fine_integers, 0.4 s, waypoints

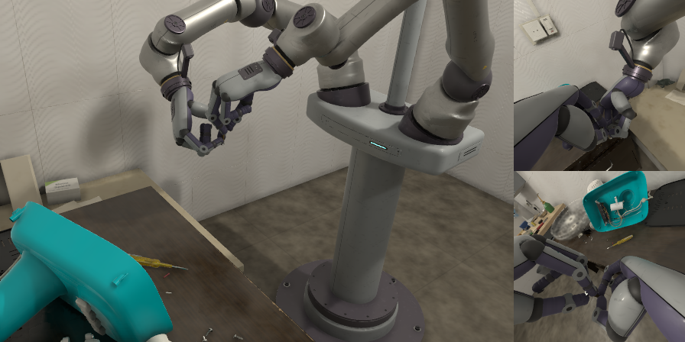R 617 37 894, -58 68 -44, 79 37 -48, 0, tips 17 42 113, 24 57 114, 6 32 79, -11 27 70. L 623 38 941, 5 -25 -97, -96 24 -11, 1, tips 17 -42 136, 23 -61 138, 5 -58 137, -11 -28 75. Camera 1171 747 1340, -58 -65 -49, -76 65 5
61725,3736,89378,-13361,-15326,-1843,0,1734,4211,11256,2357,5676,11413,550,3235,7896,-1098,2746,7033,62277,3762,94062,18350,-23795,3446,73,1695,-4241,13610,2330,-6117,13752,550,-5811,13716,-1096,-2840,7523

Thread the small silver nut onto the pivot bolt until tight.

61734,3779,89353,-13363,-15333,-1838,0,1879,4922,10735,2258,5198,11153,550,3234,7879,-1104,2737,7032,62416,3744,94240,16318,-25426,3741,0,1597,-4738,13511,2335,-5871,13678,550,-5682,13645,-1094,-2835,7273
